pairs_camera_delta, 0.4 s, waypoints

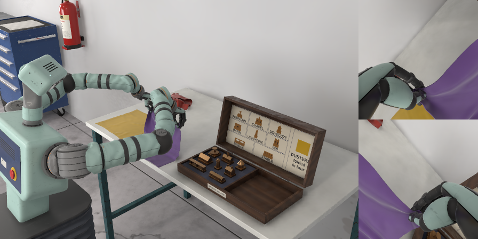R -2 29 1794, 5 89 45, 75 -33 57, 0, tips 14 38 103, 18 46 104, 4 41 103. L -137 -40 1944, 6 89 46, -75 34 -56, 0, tips 14 -42 101, 19 -47 105, 3 -38 103. Base. Camera 953, -3 -90 -43

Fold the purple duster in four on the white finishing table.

R: position x=+9 y=+20 z=+21 rotation rx=+3.2 ry=+1.1 rz=-3.1 thumb thumb_x=+3 thumb_y=+26 thumb_z=-15 index index_x=-2 index_y=-19 index_z=-10 middle middle_x=+0 middle_y=-6 middle_z=-3 | L: position x=+9 y=+21 z=+22 rotation rx=+3.0 ry=+1.5 rz=-3.4 thumb thumb_x=+3 thumb_y=-22 thumb_z=-14 index index_x=-2 index_y=+21 index_z=-11 middle middle_x=+1 middle_y=+7 middle_z=-5
